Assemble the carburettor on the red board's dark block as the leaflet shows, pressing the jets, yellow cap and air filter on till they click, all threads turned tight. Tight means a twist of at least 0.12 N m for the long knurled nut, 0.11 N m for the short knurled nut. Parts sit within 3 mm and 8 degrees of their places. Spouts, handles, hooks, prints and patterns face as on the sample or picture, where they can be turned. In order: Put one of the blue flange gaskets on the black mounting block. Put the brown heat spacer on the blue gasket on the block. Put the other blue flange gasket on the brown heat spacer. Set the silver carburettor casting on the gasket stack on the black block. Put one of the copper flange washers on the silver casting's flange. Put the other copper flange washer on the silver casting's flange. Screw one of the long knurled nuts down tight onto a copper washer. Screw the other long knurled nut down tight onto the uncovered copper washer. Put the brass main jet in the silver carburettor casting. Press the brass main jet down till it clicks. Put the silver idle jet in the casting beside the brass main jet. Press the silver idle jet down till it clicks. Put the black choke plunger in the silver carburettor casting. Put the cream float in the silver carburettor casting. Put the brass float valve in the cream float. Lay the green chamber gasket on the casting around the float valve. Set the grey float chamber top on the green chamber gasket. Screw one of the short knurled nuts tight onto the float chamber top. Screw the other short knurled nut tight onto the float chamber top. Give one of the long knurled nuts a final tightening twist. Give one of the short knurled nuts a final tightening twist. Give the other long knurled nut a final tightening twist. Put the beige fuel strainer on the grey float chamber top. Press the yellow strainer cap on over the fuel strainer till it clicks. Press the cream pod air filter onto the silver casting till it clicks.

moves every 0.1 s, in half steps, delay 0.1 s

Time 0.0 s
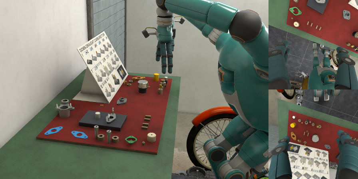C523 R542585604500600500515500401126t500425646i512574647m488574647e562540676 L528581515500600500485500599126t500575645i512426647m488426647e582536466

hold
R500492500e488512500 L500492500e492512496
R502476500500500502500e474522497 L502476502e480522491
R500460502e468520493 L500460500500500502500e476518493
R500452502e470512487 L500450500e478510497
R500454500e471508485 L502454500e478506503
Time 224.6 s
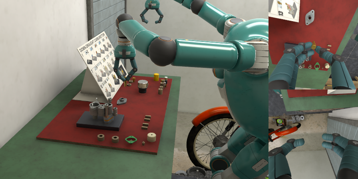C523 R528576699500600500402500518042t500470629i512529630m488529630e594546678 L489606539500600500600500496003t500513645i512489647m488496645e524559474

L430500418498494500500
L433504422500492500500
L445518437
L460534454500496502500
L480538476
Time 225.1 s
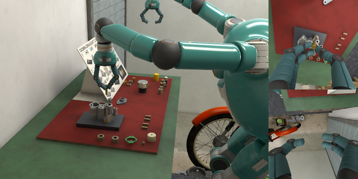C523 R528576699500600500402500518042t500470629i512529630m488529630e594546678 L471608518500600500600500502003t500513645i512489647m488496645e525560468

L494534493
L500520502498500500500
hold
hold
hold
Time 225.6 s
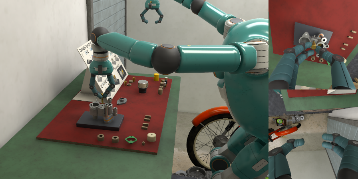C523 R528576699500600500402500518042t500470629i512529630m488529630e594546678 L469615515500600499600500503003t500513645i512489647m488496645e525563467

hold
L500502500
L500506500500502502500
L500510500
L500510500
L500510502
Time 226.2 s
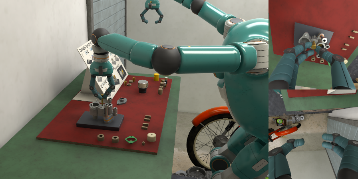C523 R528576699500600500402500518042t500470629i512529630m488529630e594546678 L469616515499600500600501502003t500513645i512489647m488496645e525563467

L500512502
L500512500
L500512500
L500512500
L500512500
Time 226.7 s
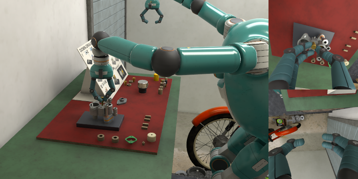C523 R528576699500600500402500518042t500470629i512529630m488529630e594546678 L469619515499600500600501502003t500513645i512489647m488496645e525565467

L500508500
hold
hold
Lt500498499i500505498
Lt500499500i500502499
Lt500501500i500499500m500499500
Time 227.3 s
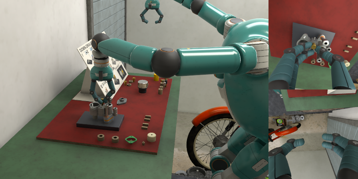C523 R528576699500600500402500518042t500470629i512529630m488529630e594546678 L469621515499600500600501502003t500513645i512489647m488496645e525566467

Lt500502500i500498500m500497500
Lt500503500i500497500m500496500
Lt500503500
Lt500502500i500497500m500496501
Lt500500501i500498500m500494501
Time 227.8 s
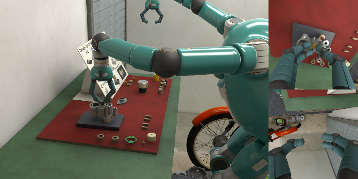C523 R528576699500600500402500518042t500470629i512529630m488529630e594546678 L469621515499600500600501502009t500516645i512486647m488493644e525566467

Lm500493501
Lm500494501
hold
Lm500498501
Lt500501500
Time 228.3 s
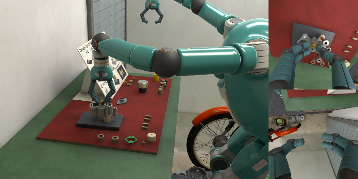C523 R528576699500600500402500518042t500470629i512529630m488529630e594546678 L469621515499600500600501502013t500516646i512485647m488485646e525566467

L500498500500498500500
L496490499500492500500
L490482500500486500500
L484486502500478498500
L482498502500474498500
L488504503500484498500
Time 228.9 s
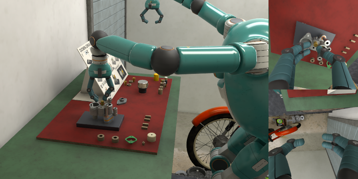C523 R528576699500600500402500518042t500470629i512529630m488529630e594546678 L467618515499600499599501513015t500517646i512485647m488484647e525564469

hold
hold
hold
L500504500
L500508500
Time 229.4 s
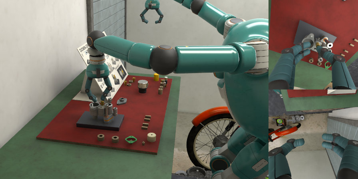C523 R528576699500600500402500518042t500470629i512529630m488529630e594546678 L465619516500600499598500520015t500517646i512485647m488484647e524565471

L500510500
L500514500
L500516498
L500518498
L498518499498498500500t500501500
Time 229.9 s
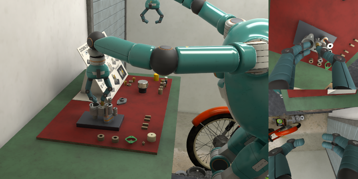C523 R528576699499600500402500518042t500470629i512529630m488529630e594546678 L466619516500600500598500519014t500516645i512485647m488484647e524565471

L498518499
hold
hold
L499498502t500504502i500498500m500498500
L502480508
L519474536e500480506
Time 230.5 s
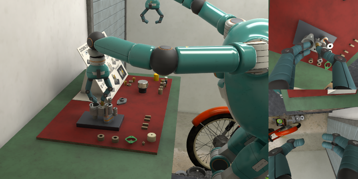C523 R528576699500600500402500518042t500470629i512529630m488529630e594546678 L466619516501600499598500520015t500516645i512484647m488484647e524565471

L537482565500502502500t500501500
L547498583t500500499
L549508589502502500500
L549514591t500499500
L549512589500502500500
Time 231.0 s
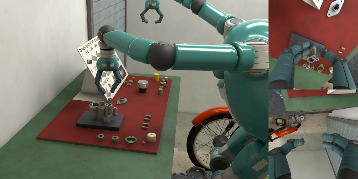C523 R528576699499600500402500518042t500470629i512529630m488529630e594546678 L475617533500600499598500519019t500519645i512483647m488483647e523563477

L551512588
L551512590500502500500
L553512588
L558512585502502500500
L565512579
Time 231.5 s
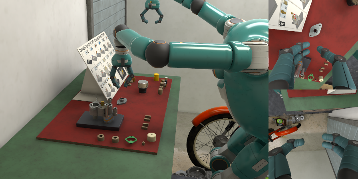C523 R528576699500600500402500518042t500470629i512529630m488529630e594546678 L488620557500600499598501517018t500518646i512483647m488483647e522565491

L568510574502502500500
L573510570
L577510570500502500500
L578510567
L578510565
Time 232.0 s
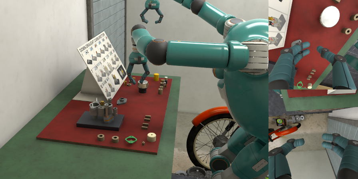C523 R528576699500600500402500518042t500470629i512529630m488529630e594546678 L508623578499600500599501516018t500518646i512483647m488483647e523567505

L580512565501502498500
L578510567
L578510565500502500500
L578510565
L575510562
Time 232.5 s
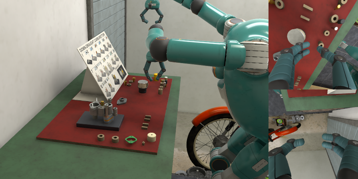C523 R528576699500600500402500518042t500470629i512529630m488529630e594546678 L529626596500600500599500514018t500518646i512483647m488483647e528569522

L565512556502502500500
L542520537
L519528518
L505520505
hold
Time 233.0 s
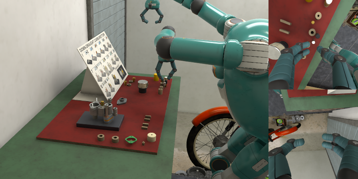C523 R528576699500600500402500518042t500470629i512529630m488529630e594546678 L543631608500600500599500513018t500518646i512483647m488483647e535571534

hold
hold
hold
L498514500
L498526500498500500500
L498530500
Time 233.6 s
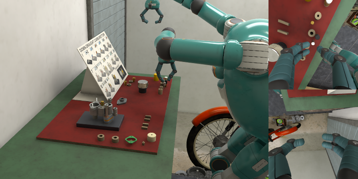C523 R528576699500600500402500518042t500470629i512529630m488529630e594546678 L543633608500600500599500513018t500518646i512483647m488483647e535572534

L500526500
hold
L500504500
hold
hold
Lt500495500i500505500m500504500
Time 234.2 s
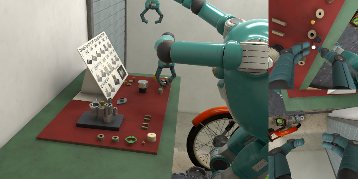C523 R528576699500600500402500518042t500470629i512529630m488529630e594546678 L543638608500600499599500513018t500518646i512483647m488483647e535575535

Lt500494500m500505500
Lt500494500i500505500m500505500
Lt500494500i500506500m500505500
Lt500494500i500505500m500505500
Lt500497500i500503500m500505500
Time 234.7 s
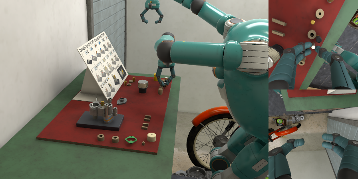C523 R528576699500600500402500518042t500470629i512529630m488529630e594546678 L543638608500600500599500513006t500512646i512488647m488488647e535575535

Lt500500499i500500499m500505500
Lm500505500
Lt500495498i500505498m500501499
Lt500491497i500507498m500502498
hold
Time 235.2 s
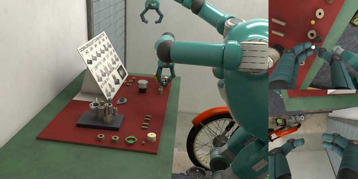C523 R528576699500600500402500518042t500470629i512529630m488529630e594546678 L543638608500600500599500513002t500510645i512488647m488494646e535575535

Lt500494498i500507498
hold
Li500509497
hold
L500496500
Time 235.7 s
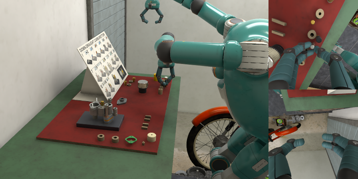C523 R528576699500600500402500518042t500470629i512529630m488529630e594546678 L543638608500600500599500513000t500508645i512488648m488495645e535575535

L500478500
L500456500
L500432500
L500412498
L493404489
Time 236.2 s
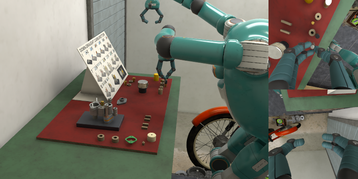C523 R528576699500600500402500518042t500470629i512529630m488529630e594546678 L543626609500600500599500513000t500508645i512488648m488495645e535570535

L482408476500498500500
L463432451500496500500
L446462431500496500500
L437486419498494499500
L436496417498494499500
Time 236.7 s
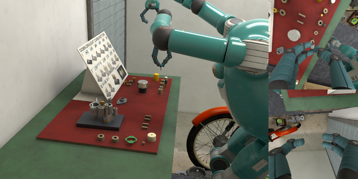C523 R528576699500600500402500518042t500470629i512529630m488529630e594546678 L534608596499600500599501516000t500508645i512488648m488495645e530559525

L436500417500494500500
L436500417500494500500
L436500417498494500500
L436500417498494500500
L436500417500494500500
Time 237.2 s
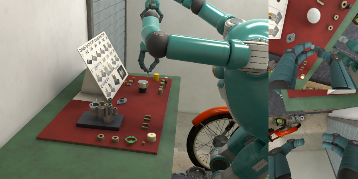C523 R528576699500600500402500518042t500470629i512529630m488529630e594546678 L516608573500600499598501521000t500508645i512488648m488495645e523560503

L436500417500494500500
L436500417498496500500
L436500417498496500500
L436500417500494500500
L436500417500494500500
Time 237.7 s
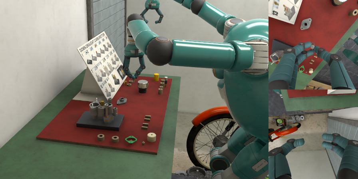C523 R528576699500600500402500518042t500470629i512529630m488529630e594546678 L499608550500600499596500526000t500508645i512488648m488495645e522561483

L436500417498494500500
L436502417498494500500
L436500417498494500500
L436500417500494500500
L436500417500494500500
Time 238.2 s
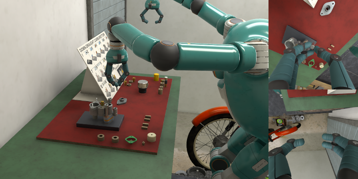C523 R528576699500600500402500518042t500470629i512529630m488529630e594546678 L482608527500600499595500532000t500508645i512488648m488495645e525561470

L439504418498494500500t500496499
L452518438
L467534457500498502500
L483538480500498502500i500509496
L494532493
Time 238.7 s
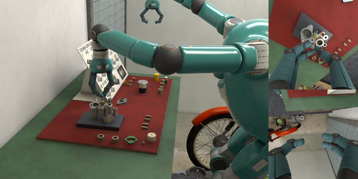C523 R528576699500600500402500518042t500470629i512529630m488529630e594546678 L469613510500600499593500536000t500509646i512488647m488495645e526562465

L500518502
hold
L500500500
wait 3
L500502500
L502504500502500501500
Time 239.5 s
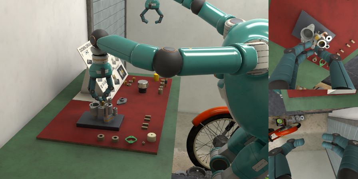C523 R528576699500600500402500518042t500470629i512529630m488529630e594546678 L469616510500600499593501536000t500509646i512489647m488495645e526564464

L502506500505500503500
L502508500507500502500
L500510498
L500510498
L500510500
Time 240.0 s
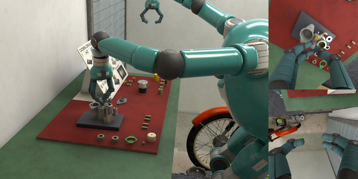C523 R528576699500600500402500518042t500470629i512529630m488529630e594546678 L469618510498600502593501536000t500509646i512489647m488495645e527566461

L500510502
L500510500
L500510500t500494497i500505499
L500508500
hold
